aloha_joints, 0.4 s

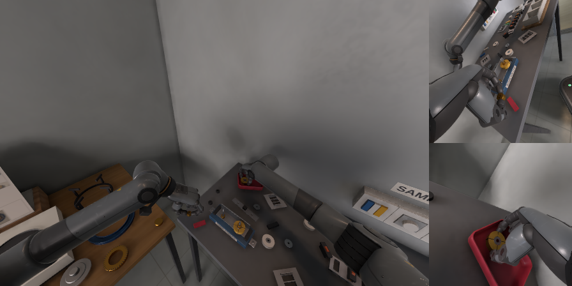R joints 53 26 -54 66 50 -48 12, 720 -57 21, 1 0 -100, 84 54 1, 24, tips 17 19 124, 26 73 125, 6 45 63, -14 43 57. L joints 6 61 -15 138 77 -71 -20, 419 156 121, 0 -1 -100, -33 95 -1, 4, tips 17 -31 107, 25 -58 109, 6 -45 65, -13 -42 58. Torso joints 694. Base. Camera 138 16 620, 83 15 -54, 18 -98 0
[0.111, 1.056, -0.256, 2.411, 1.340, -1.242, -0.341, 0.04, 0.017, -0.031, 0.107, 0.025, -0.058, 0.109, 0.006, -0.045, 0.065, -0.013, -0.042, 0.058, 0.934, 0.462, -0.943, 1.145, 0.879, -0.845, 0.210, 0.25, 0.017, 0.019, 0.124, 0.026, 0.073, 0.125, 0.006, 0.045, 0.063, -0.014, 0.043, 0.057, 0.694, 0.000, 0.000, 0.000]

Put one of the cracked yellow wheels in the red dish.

[0.111, 1.056, -0.256, 2.411, 1.340, -1.242, -0.340, 0.00, 0.018, -0.035, 0.106, 0.025, -0.053, 0.106, 0.006, -0.045, 0.065, -0.013, -0.042, 0.057, 0.934, 0.468, -0.941, 1.153, 0.880, -0.850, 0.212, 0.26, 0.017, 0.017, 0.124, 0.026, 0.074, 0.125, 0.006, 0.045, 0.063, -0.014, 0.043, 0.057, 0.694, 0.000, 0.000, 0.000]
